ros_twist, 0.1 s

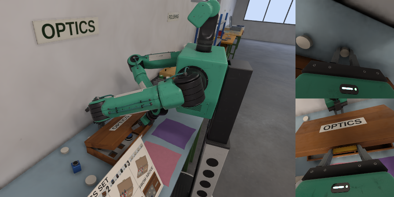R 351 63 154, 64 -10 -76, -16 -99 0, 80. L 633 31 13, -1 -1 -100, 1 -100 1, 29. Base. Camera 46 898 829, 25 -84 -48, -95 -32 6

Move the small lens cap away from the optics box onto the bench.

right_twist: {linear: {x: 0.000, y: 0.000, z: 0.000}, angular: {x: 0.00, y: 0.00, z: 0.00}}
right_gripper: {position: 0.070}
left_twist: {linear: {x: 0.010, y: 0.070, z: 0.110}, angular: {x: 0.00, y: 0.00, z: 0.00}}
left_gripper: {position: 0.000}
cmd_vel: {linear: {x: 0.000, y: 0.000}, angular: {z: 0.00}}
